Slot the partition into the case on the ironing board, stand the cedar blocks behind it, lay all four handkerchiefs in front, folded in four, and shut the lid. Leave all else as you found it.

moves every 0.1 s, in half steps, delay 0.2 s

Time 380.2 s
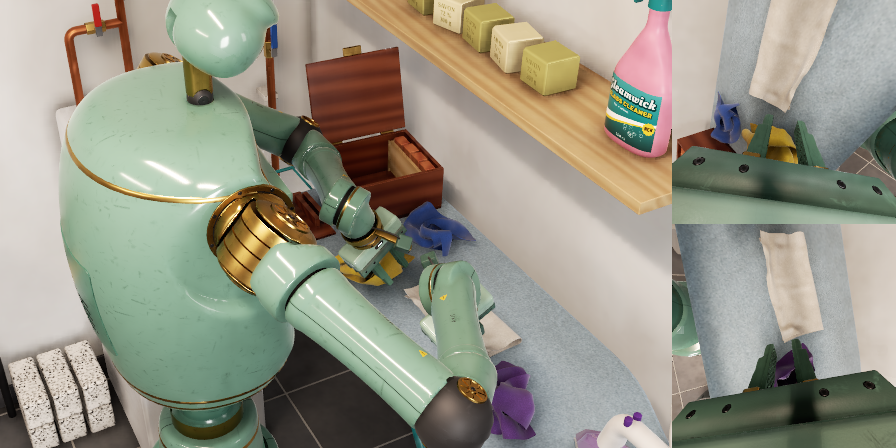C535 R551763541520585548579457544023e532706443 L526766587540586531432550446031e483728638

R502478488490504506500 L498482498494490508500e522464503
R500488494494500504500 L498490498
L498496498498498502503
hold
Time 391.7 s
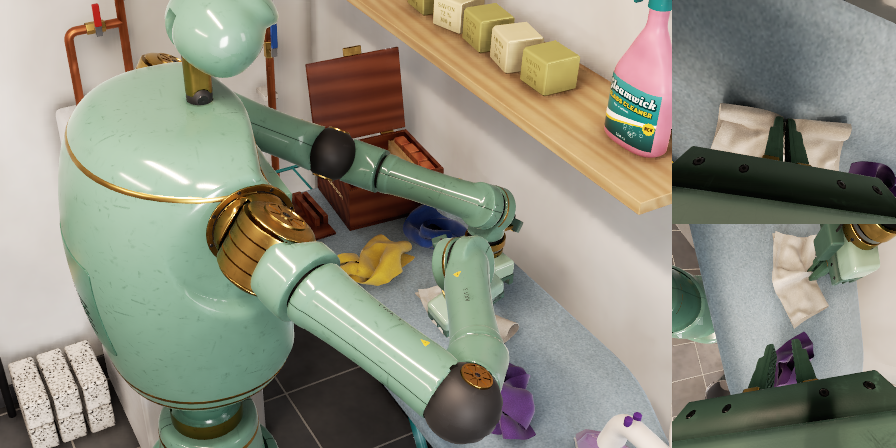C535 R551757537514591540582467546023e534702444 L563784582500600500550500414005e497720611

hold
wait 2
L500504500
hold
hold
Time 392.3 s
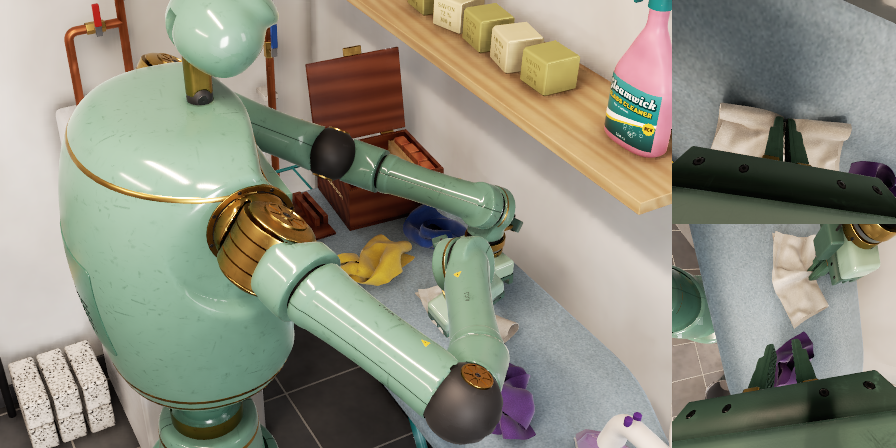C535 R552757537514591540582467546023e534702444 L563784582500600500550499414005e497720612

L498502502
hold
hold
hold
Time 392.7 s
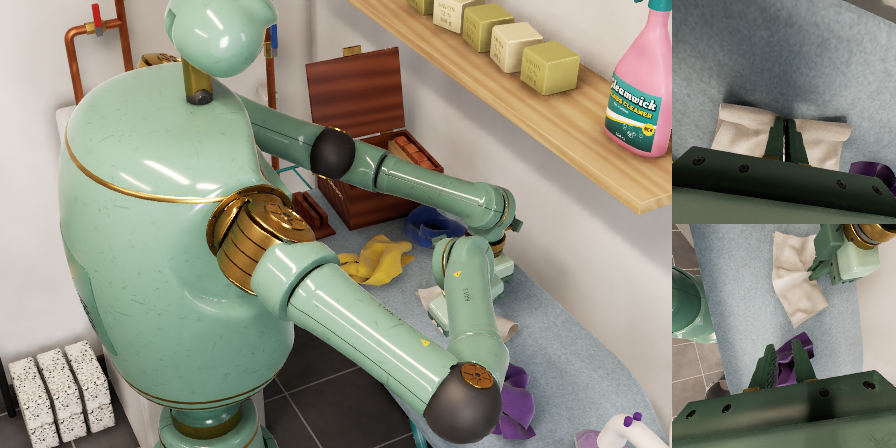C535 R552757537514591540582467546023e534702444 L563784582500600500550500414005e497720611

hold
L500504500
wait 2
L498502500
hold
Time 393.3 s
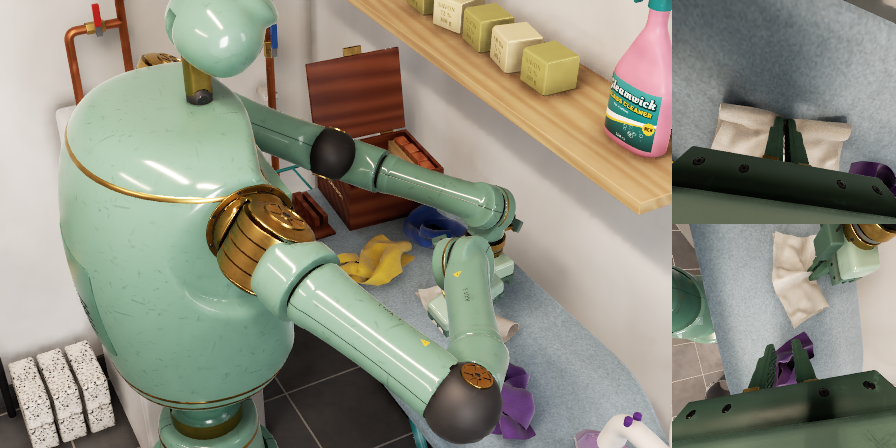C535 R551757537514591540582467546023e534702444 L563784582500600500550500414005e497720611

hold
hold
L500492500
L500484502500498500515
L498484502
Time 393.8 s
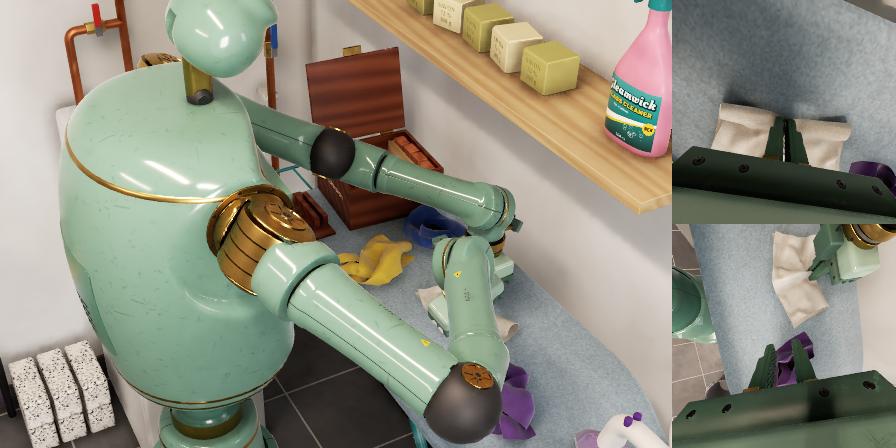C535 R552757537514591540582467546023e534702444 L563784582500600500550500414005e497720611

L498486500500500500529
L498488500
L498488500500500500506
L492490496
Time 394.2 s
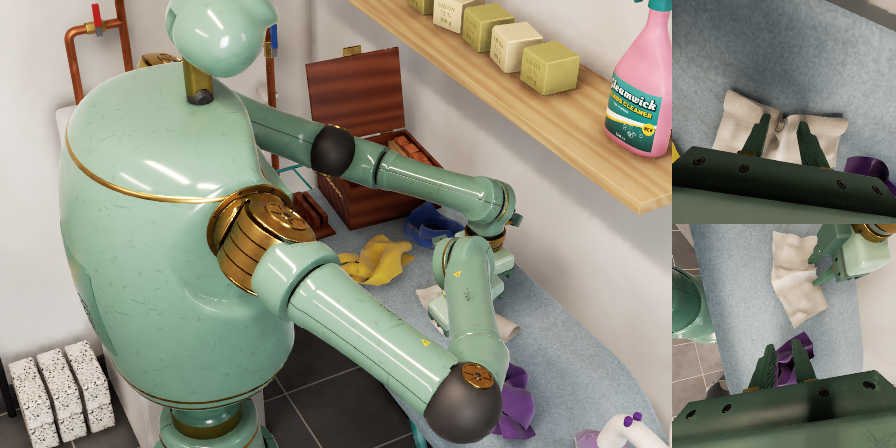C535 R552757537514591540582467546023e534702444 L563781582500600500551499414038e497719613

L484492490500498500508
L478494487500496502500
L476494483500496502500
L474500483500496500500
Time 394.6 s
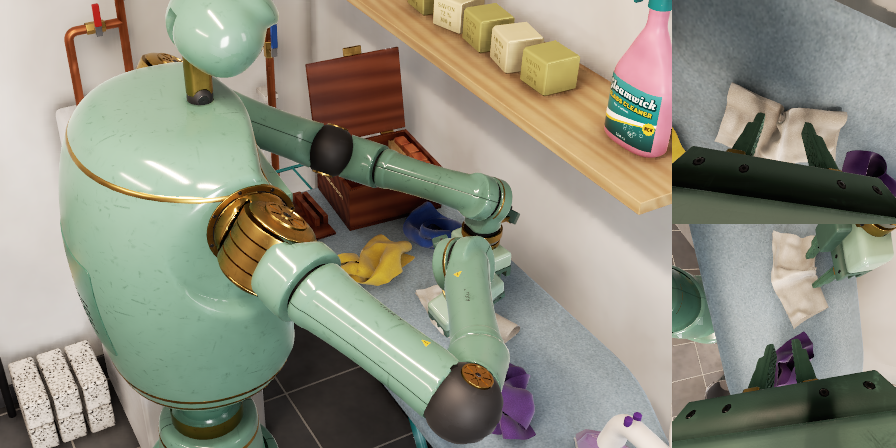C535 R552757537514591540582467546023e534702444 L561779581500600500552499414052e496720615

L474506485
L476506487500498500500
L480506489
hold
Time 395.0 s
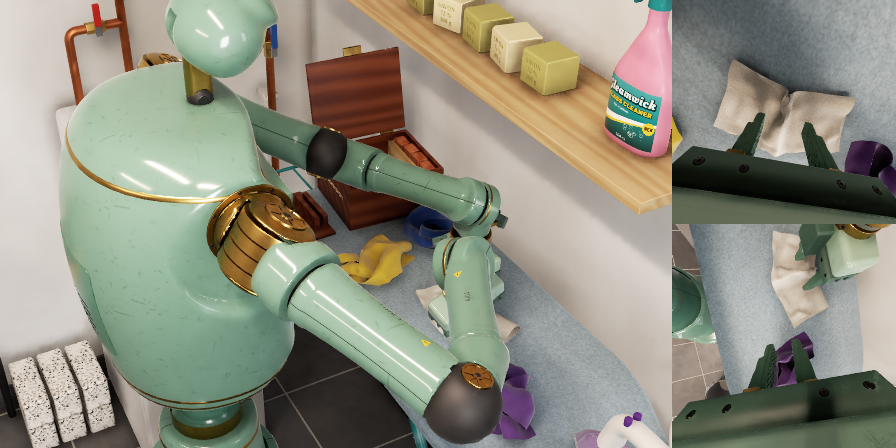C535 R552757537514591540582467546023e534702444 L556780578501600500554500416052e494723617

L496500498
hold
hold
L500506500
L500512498
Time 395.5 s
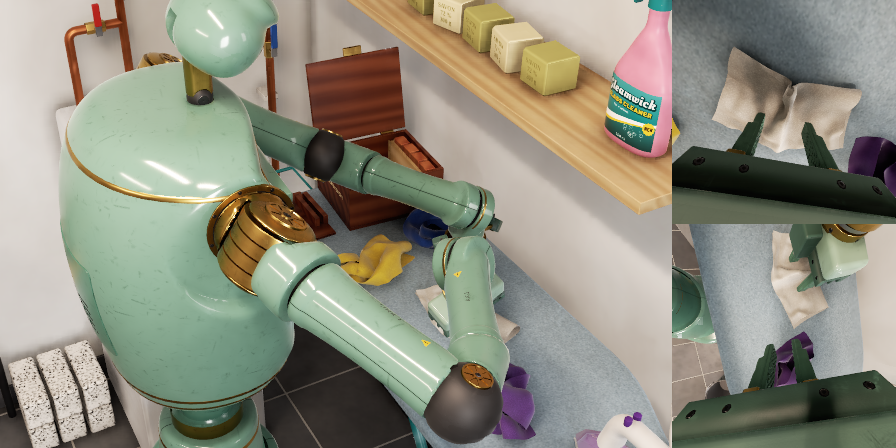C535 R552757537514591540582467546023e534702444 L554780577500600500554500416052e493724618

L500516498
L500514498
hold
hold
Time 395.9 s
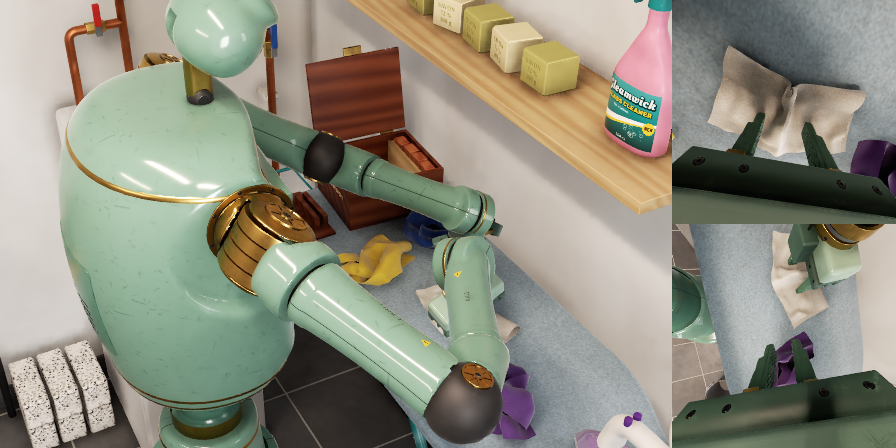C535 R552757537514591540582467546023e534702444 L554783576500600500554500416052e493725617

L500500500
L500500500500500502481
hold
hold
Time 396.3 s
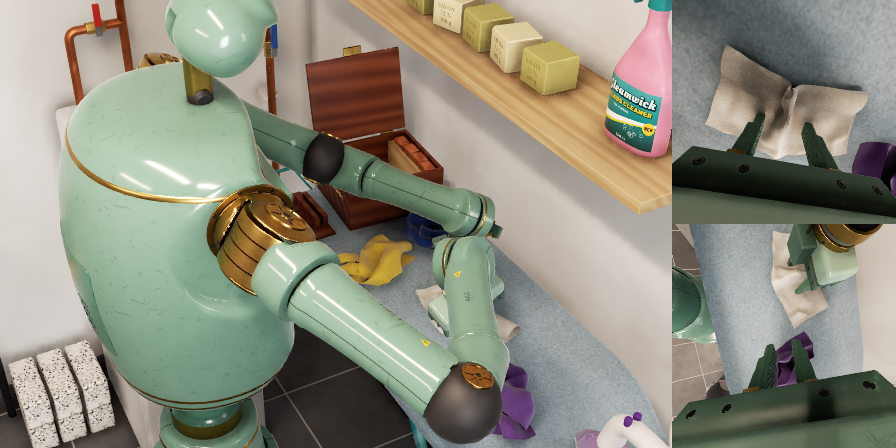C535 R552757537514591540582467546023e534702444 L554784576500600500554500416048e493725616

hold
L498500500500500498480
hold
hold
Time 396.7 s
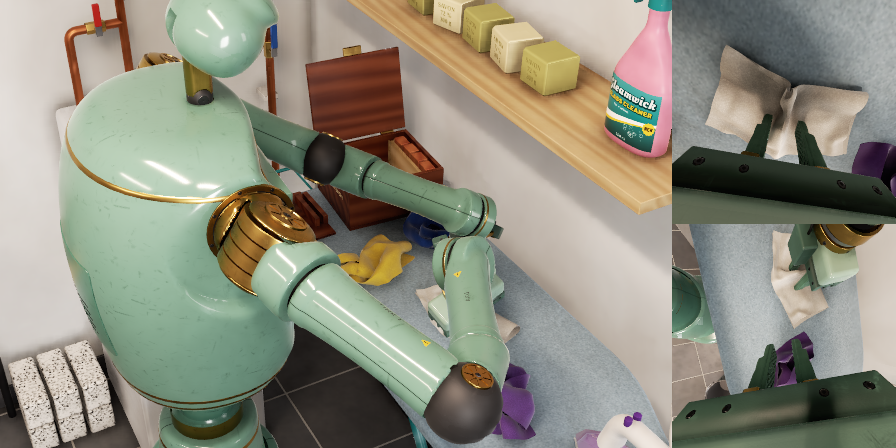C535 R552757537514591540582467546023e534702444 L554784576499600500554500416019e493725616

hold
L500498500500500500493
L500498500500500500493
hold
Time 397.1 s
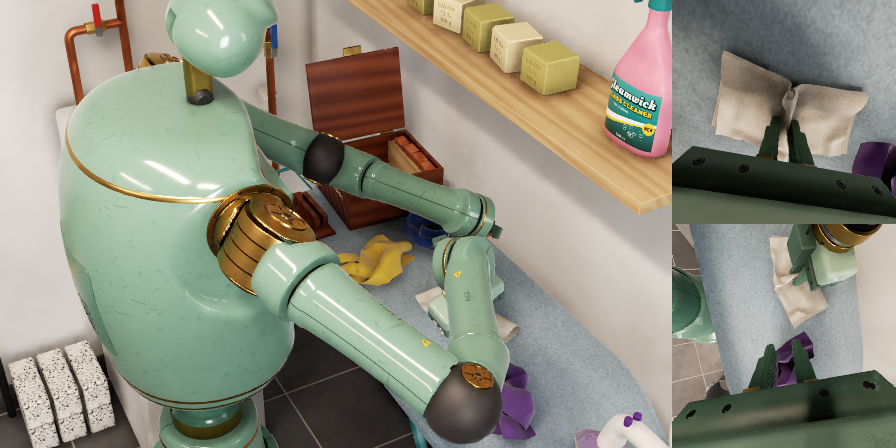C535 R552757537514591540582467546023e534702444 L554784576500600500554500416004e493725616

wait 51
L498488500
L498476502500502500500
L500464502
L500458500
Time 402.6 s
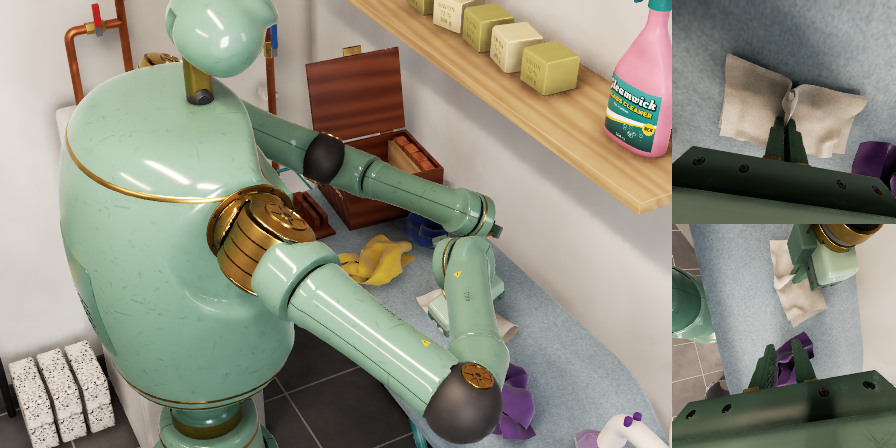C535 R552757537514591540582467546023e534702444 L554783576500600500554500416004e493725616

L498456500
L498456500
L500462502
L500470500
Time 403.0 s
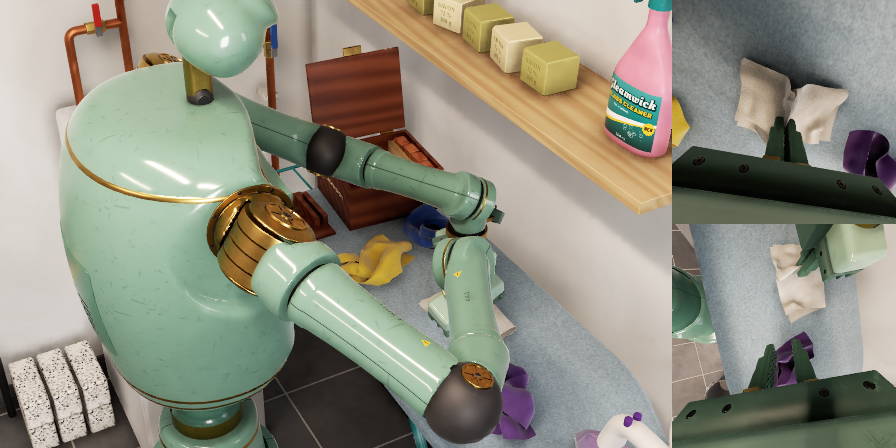C535 R552757537514591540582467546023e534702444 L554775576500600500553500415004e494722619

L498482500
hold
hold
hold
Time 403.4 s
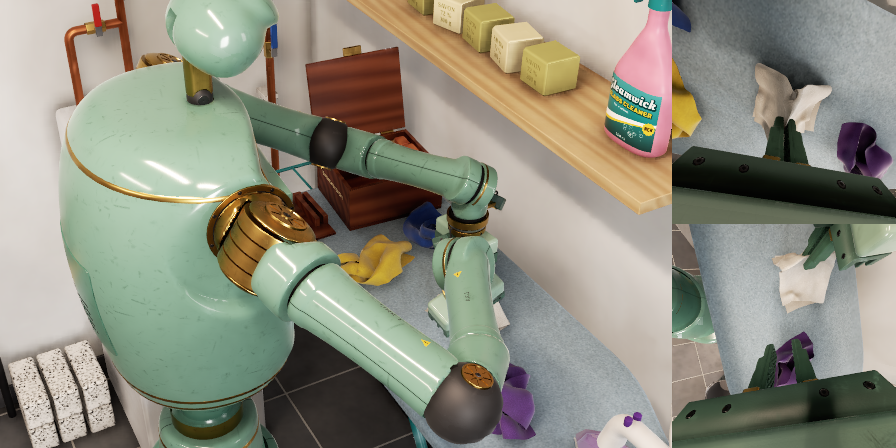C535 R552757537514591540582467546023e534702444 L554768576500600500553500415004e496719620

hold
L498488500502502500500
L496476500502502498500
L496466498502502496500
L496460500502502496500
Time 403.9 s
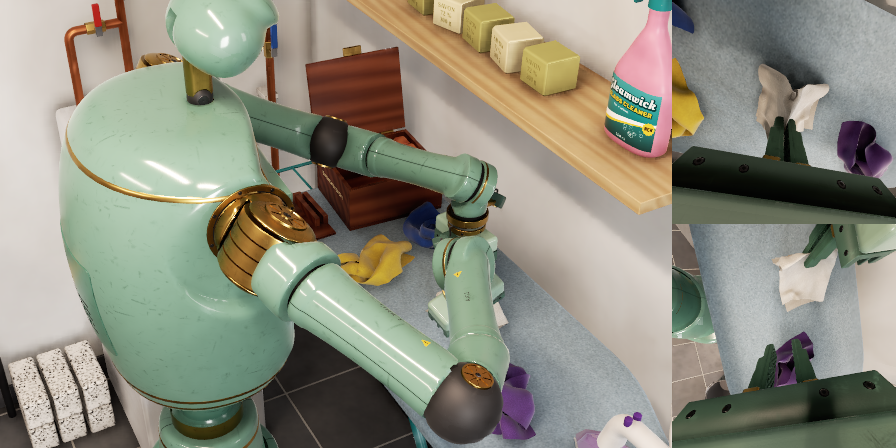C535 R552757537514591540582467546023e534702444 L554767576500600501553500415004e496719620

L494454502504502494500
L492452506504502494500
L488452512504502494500
L484456518504504494500
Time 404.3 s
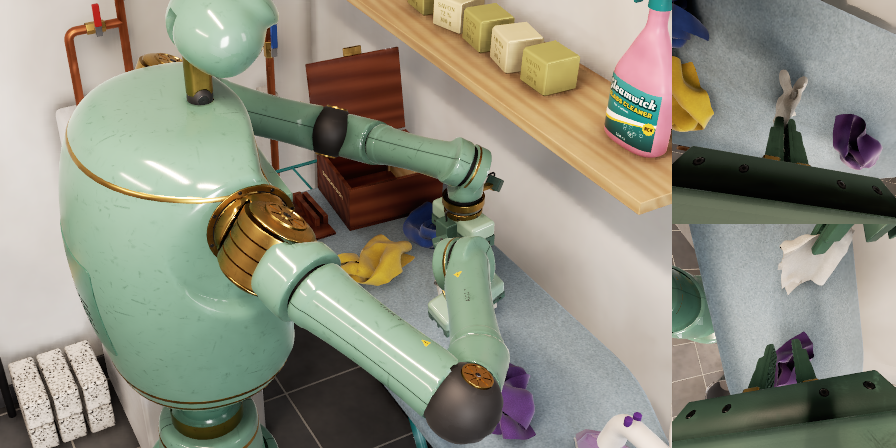C535 R552757537514591540582467546023e534702444 L553758576505600502552500414004e497715623

L485460520504504494500
L488462518504502494500
L488468516502502496500
L490474512502502496500
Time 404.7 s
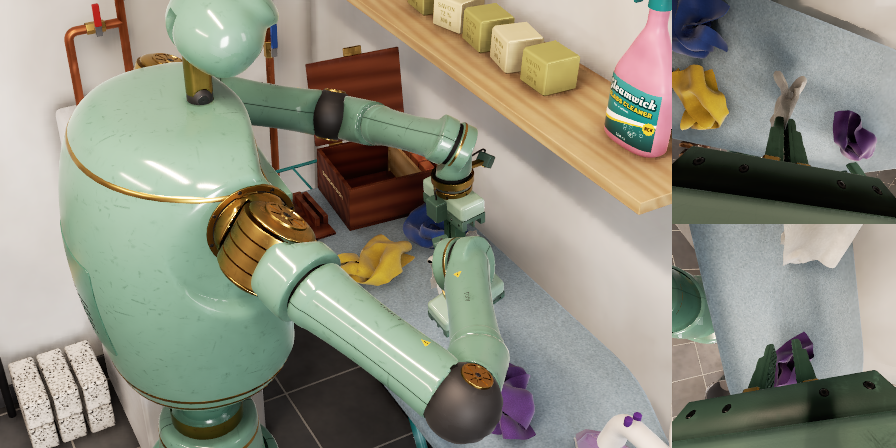C535 R552757537514591540582467546023e534702444 L550749580510599505550499413004e497710629

L494486508
hold
hold
hold
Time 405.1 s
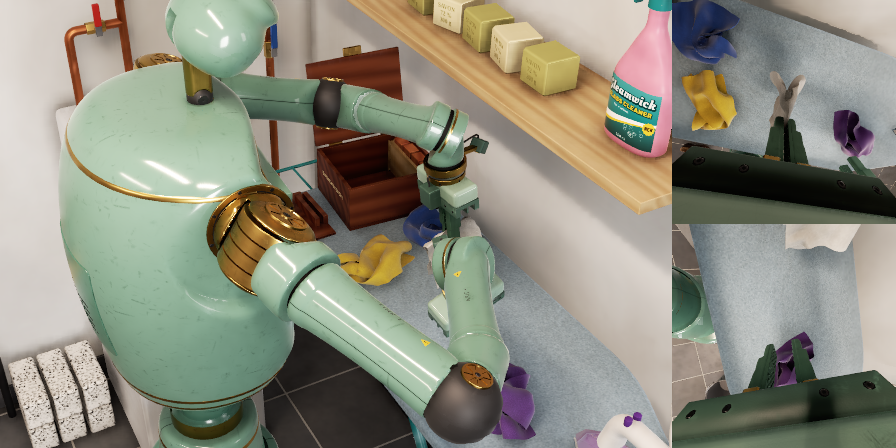C535 R552757537514591540582467546023e534702444 L549745582513599506549499413004e497707634

hold
hold
hold
hold
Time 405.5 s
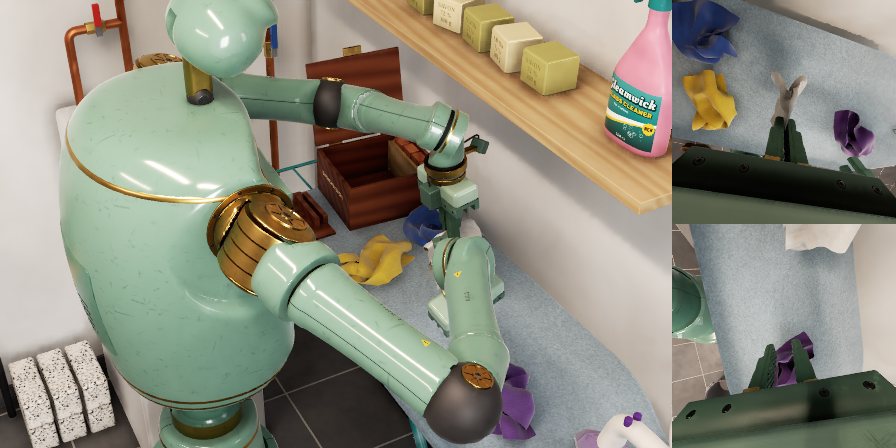C535 R552757537514591540582467546023e534702444 L549745582512599506549499413004e497707634

hold
hold
hold
hold
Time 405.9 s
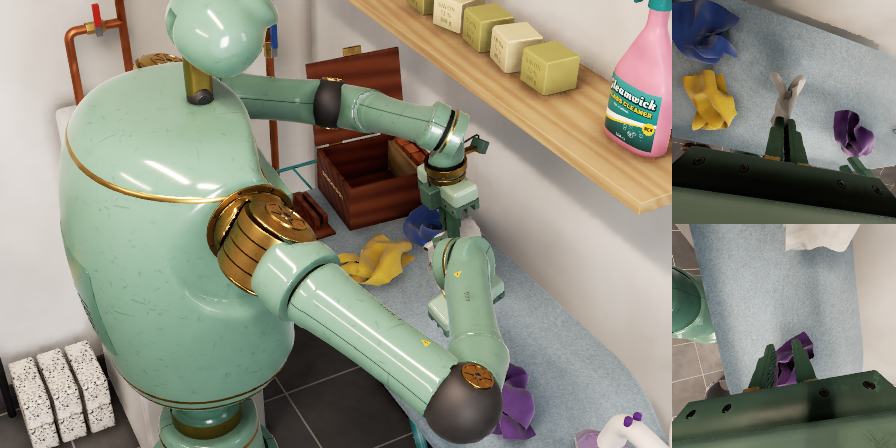C535 R552757537514591540582467546023e534702444 L549745582512599506549499413004e497707634

hold
hold
L494496512500502498500e494506508
L491492522502502498500e491504520
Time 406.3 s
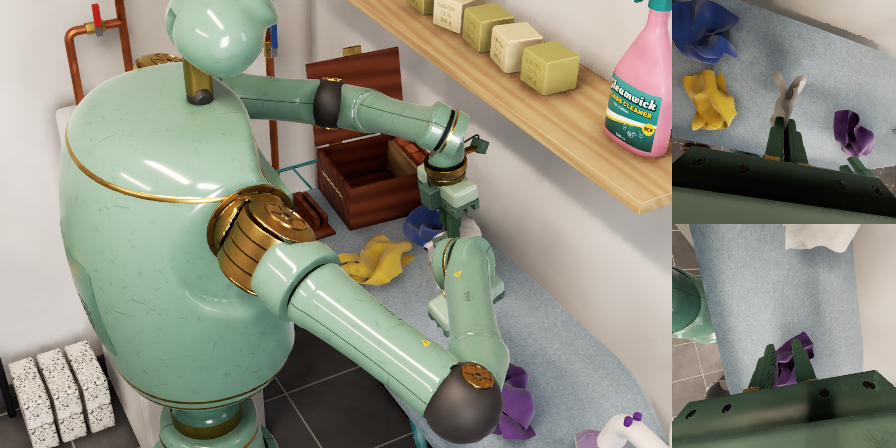C535 R552757537514591540582467546023e534702444 L549745582512599506549499413004e497707634

L489490528502502498500e489498526
L489488528502504498500e489496526
L489488530
L487490530502502498500
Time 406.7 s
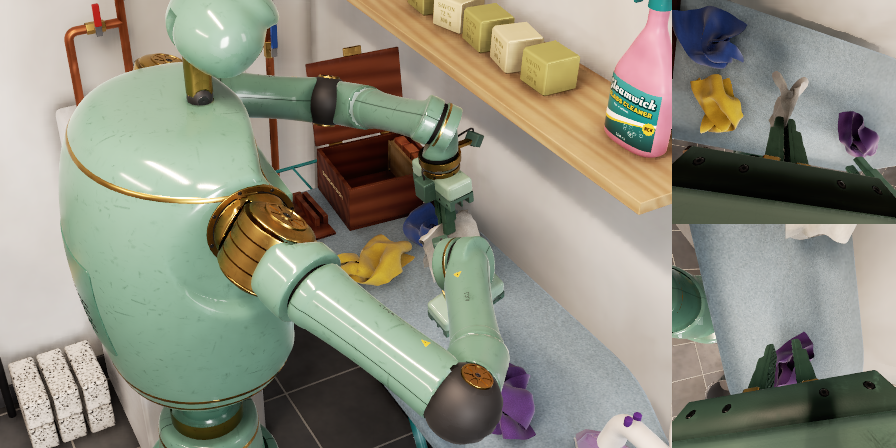C535 R552757537514591540582467546023e534702444 L547743587514599507547499412004e495707637

L487488530502502498500
L485488532502504498500
L485488534502504498500
L485488534502504496500
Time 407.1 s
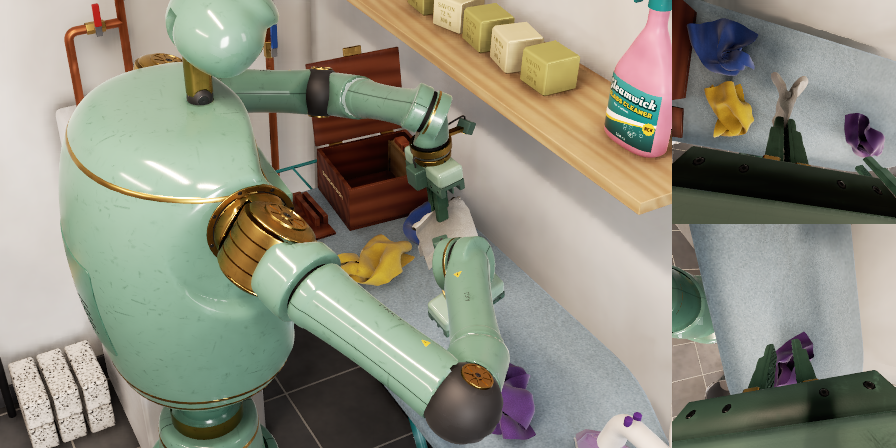C535 R552757537514591540582467546023e534702444 L544741593516599507545499411004e492706643

L485488536
L483488540502502498500e477500531
L483490542504504498500e475504529
L483496544
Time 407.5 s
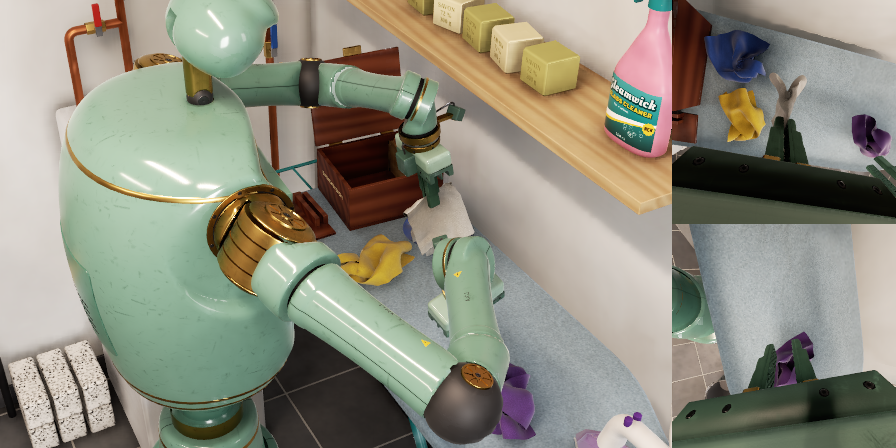C535 R552757537514591540582467546023e534702444 L541738601518598508543499410004e488705650

L481500547502502498500
L481500551502502498500
L481498553502502498500
L479500553502502498500
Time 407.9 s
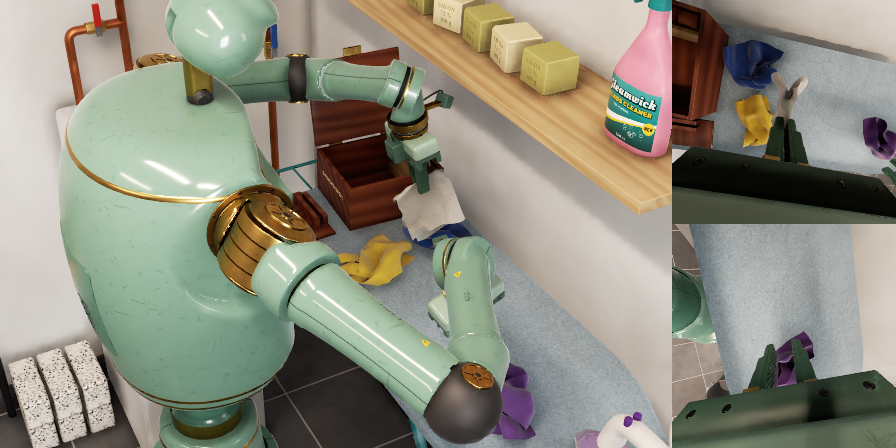C535 R552757537514591540582467546023e534702444 L537738611520598509541500409004e481706657

L479500555502502498500e459512529
L480498557502504498500e457512527
L480498557e455510527
L480500557502502498500e457506525
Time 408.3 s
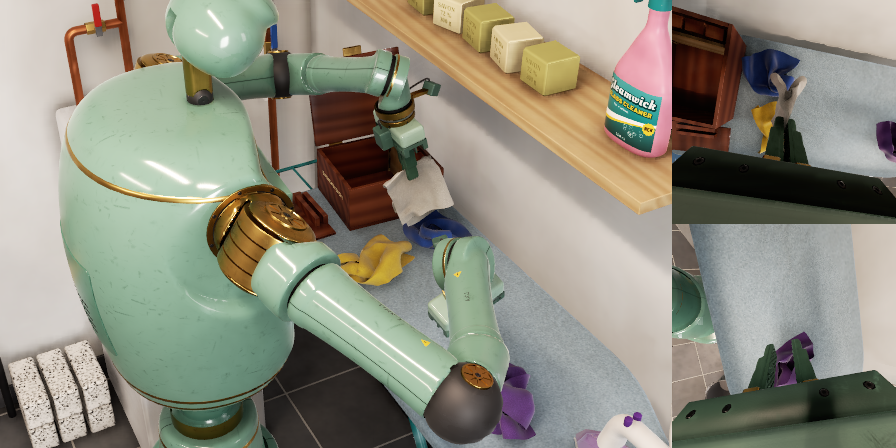C535 R552757537514591540582467546023e534702444 L533738622522597510539500408004e473707664

L480502557504502498500e455506523
L480502559e453508521
L480506559502502500500
L480512559
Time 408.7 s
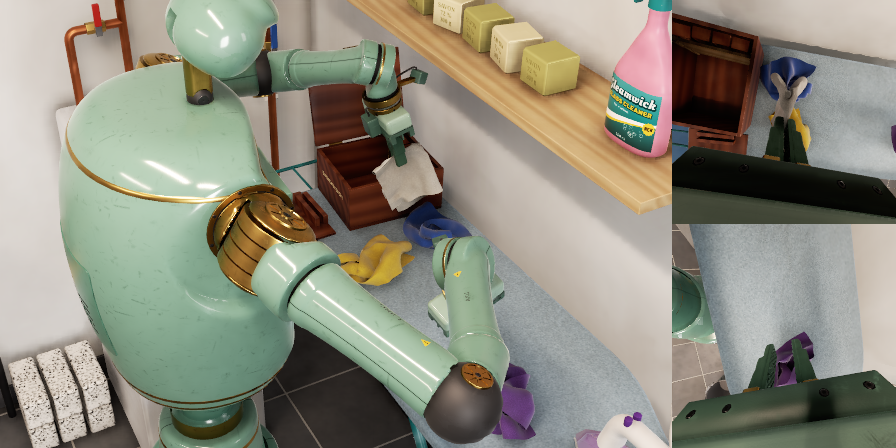C535 R552757537514591540582467546023e534702444 L529738635523597510537501407004e463709670

L480514557500500502500
L480514557
L482514557
L481516555500500502500e462510507
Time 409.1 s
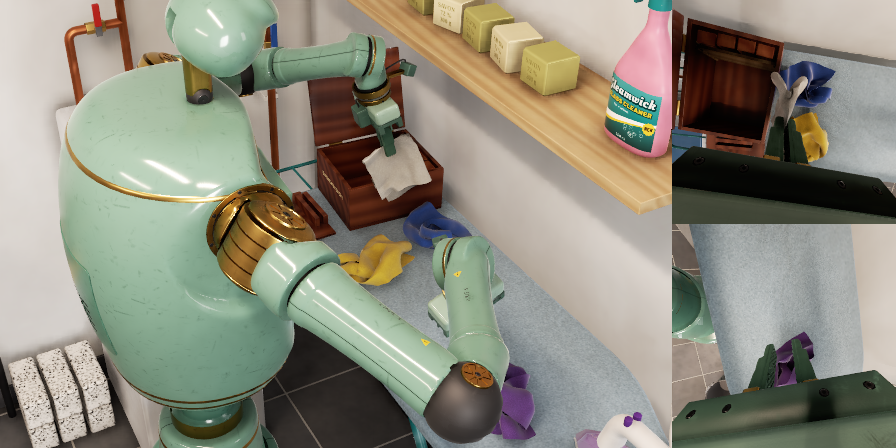C535 R552757537514591540582467546023e534702444 L524740647523597510537501407004e453711673

L483522548500500504500e470514503
L485530542498500506500
L487534540498500508500
L487534538498500506500
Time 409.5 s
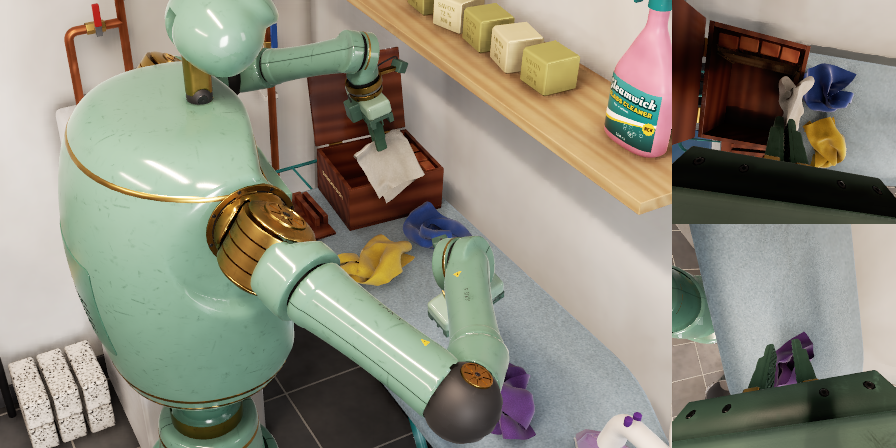C535 R551757537514591540582467546023e534702444 L521745658521597509537501407004e444713675

L489534536498498506500
L489534534498498508500
L491534530498500510500
L495534526500500510500
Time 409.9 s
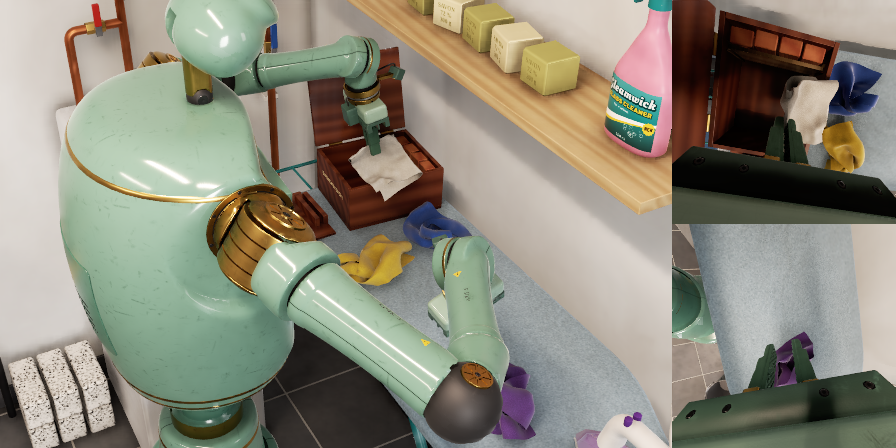C535 R551757537514591540582467546023e534702444 L518752666515599507537501407004e440715675

L495532524500500510500
L495530524500500510500
L495530522500500510500
L495530520500500510500
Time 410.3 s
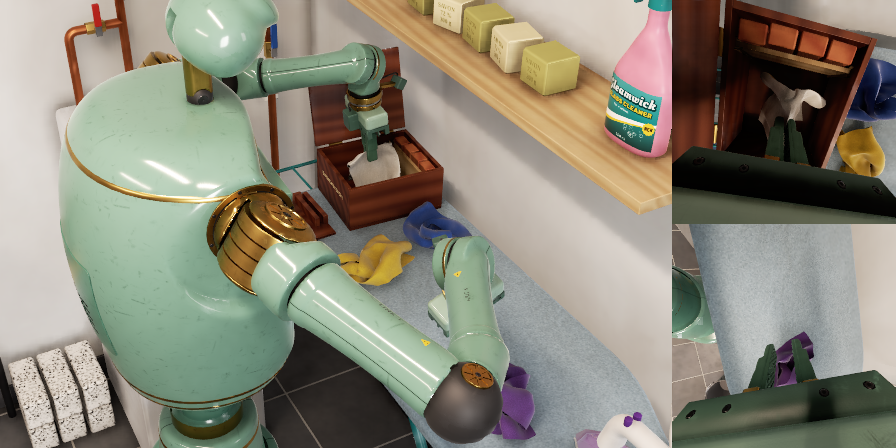C535 R552757537514591540582467546023e534702444 L517760672508599507537503407004e441716674

L494530518500498510500
L494528516500500508500
L494528514502500506500
L494526514502500504500
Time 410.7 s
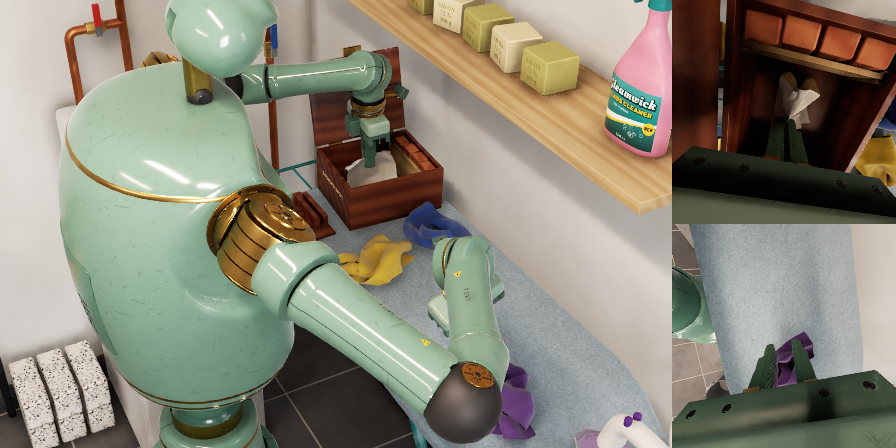C535 R552757537514591540582467546023e534702444 L516766676500600506537506407004e443718673

L496526512
L496526510
L498516506500500500500
hold
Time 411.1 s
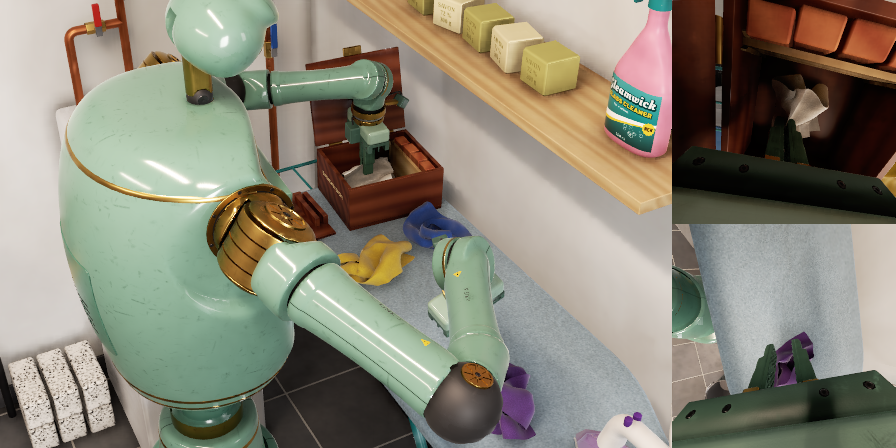C535 R552757537514591540582467546023e534702444 L515772679497600507537507407004e444720672

hold
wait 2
L500490496500500498500
L500480492e496500502
L500474490498500496500
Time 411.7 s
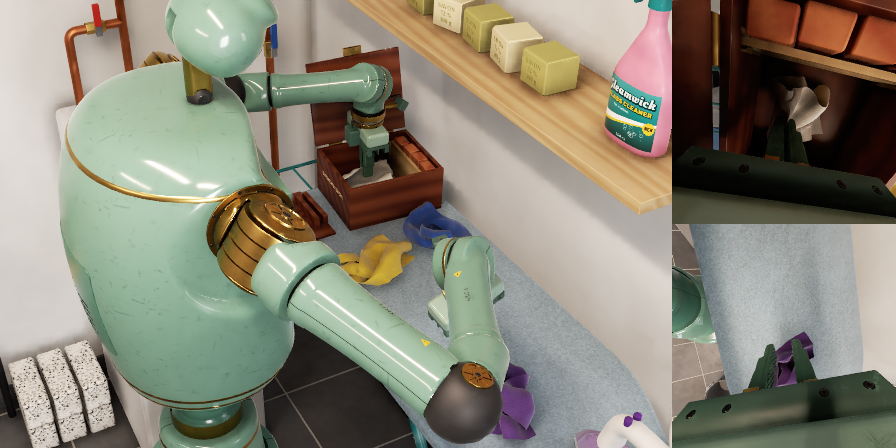C535 R552757537514591540582467546023e534702444 L515774680497600507537507407004e444721671

L502474488
L502470490498500496500
L502470488498500496500
L504470486498500494500
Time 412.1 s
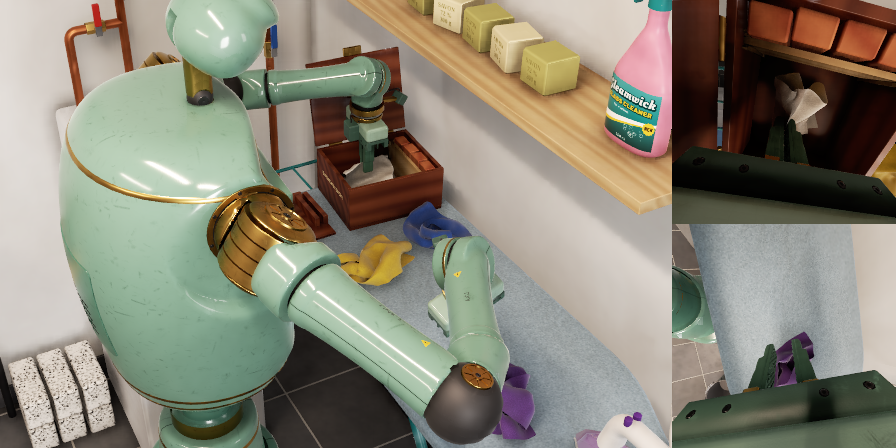C535 R552757537514591540582467546023e534702444 L515769678500600506537506407004e443720672

L505470480500500494500
L507470476500500492500
L507468474500500492500
L507466472500500490500
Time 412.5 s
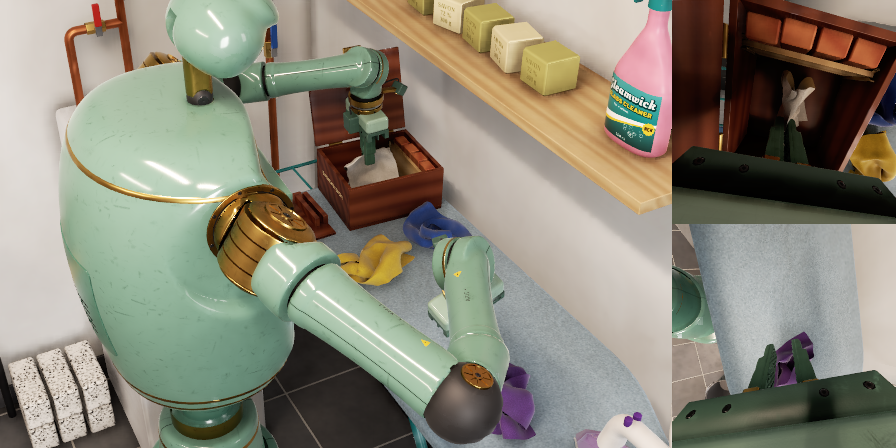C535 R552757537514591540582467546023e534702444 L516763675504600505537503407004e442718673

L509466470500500490500
L513472462498500490500
L517482456496502492500
L517492456494502492500
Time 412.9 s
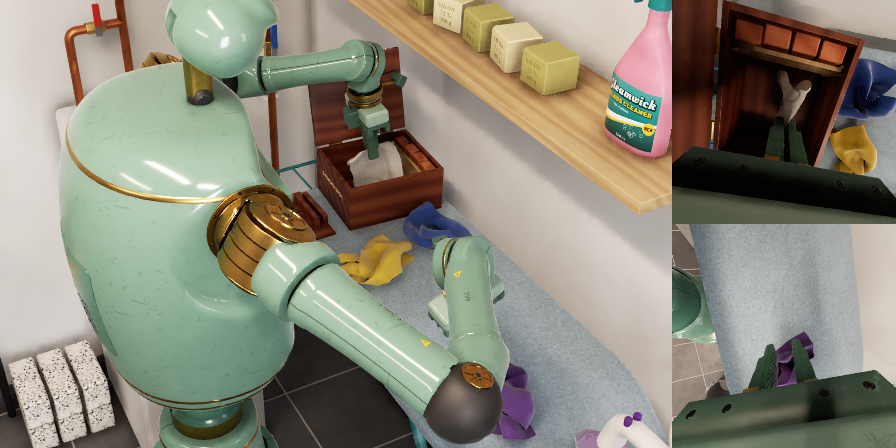C535 R552757537514591540582467546023e534702444 L518756669511599505537501407004e441716675

L515500462494502494500
L507516478494500498500e504518490
L498532498496500506500e504520488
L491534522500500510500
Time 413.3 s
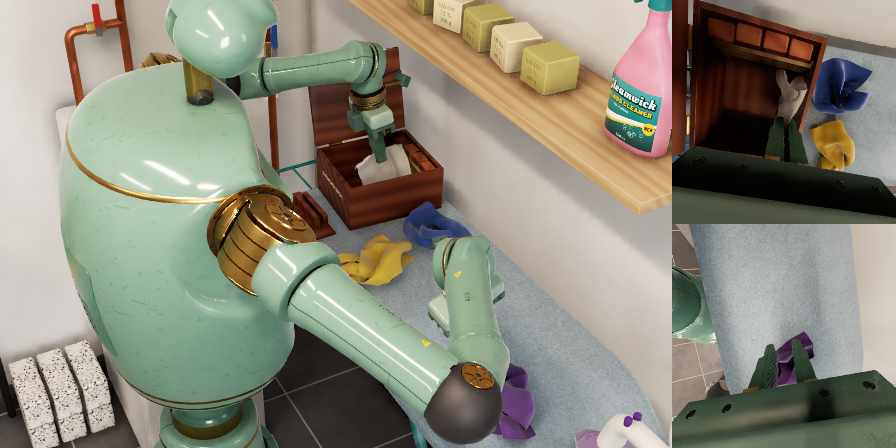C535 R552757537514591540582467546023e534702444 L522754660516599502536496407004e443716674

L487526536502500512500
L485522542504500512500
L485520542504498512500
L485520538504498510500
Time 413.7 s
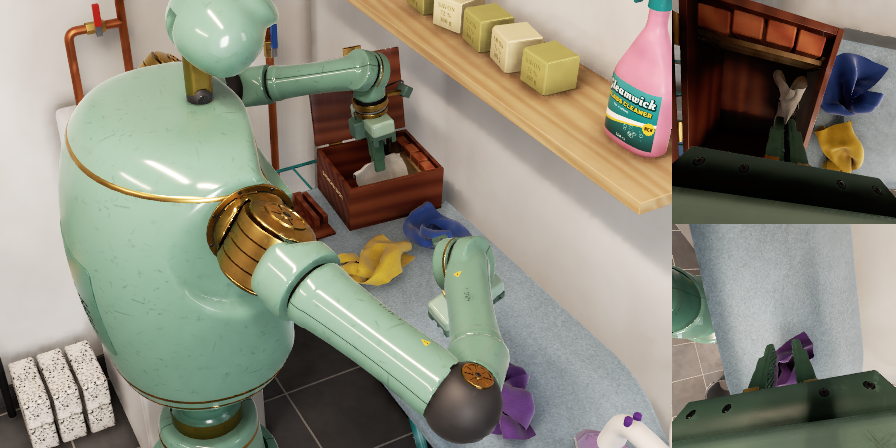C535 R552757537514591540582467546023e534702444 L520760663510599501537497407004e444719672

L487520534504500508500
L487522530504500506500
L489524526504500506500
L491524524504500506500
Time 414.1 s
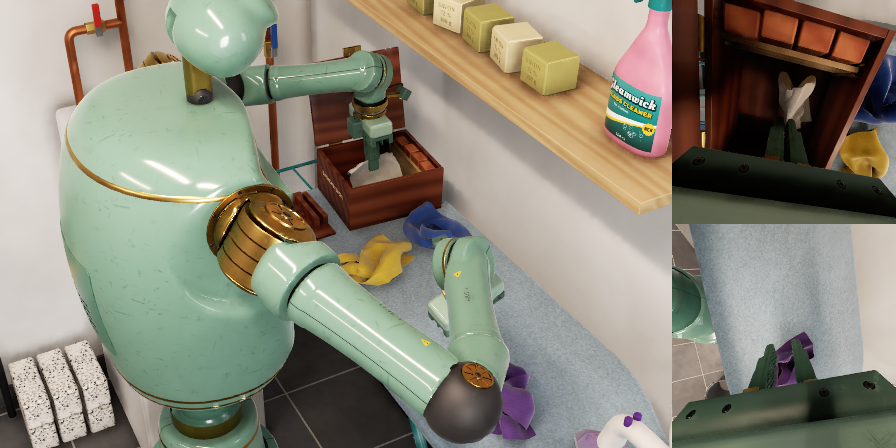C535 R552757537514591540582467546023e534702444 L517765671503600504537503407004e444719672

L493522520502500506500
L492522516502500504500
L494522514
L494522510502500500500
